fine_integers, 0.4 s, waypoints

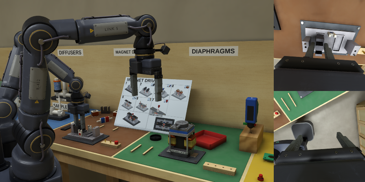R 375 -416 310, 0 0 -100, 0 -100 0, 110. L 395 151 58, -1 0 -100, 34 -94 -1, 30. Base. Camera -184 -1082 499, 60 77 -20, 78 -62 -4
37476,-41633,31001,-31412,5,22,11000,39484,15137,5802,-30882,-5472,78,2973,0,0,0

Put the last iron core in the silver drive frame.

37478,-41630,31009,-31417,6,34,11000,39482,15123,6324,-30890,-5453,127,3160,-1,-1,-2
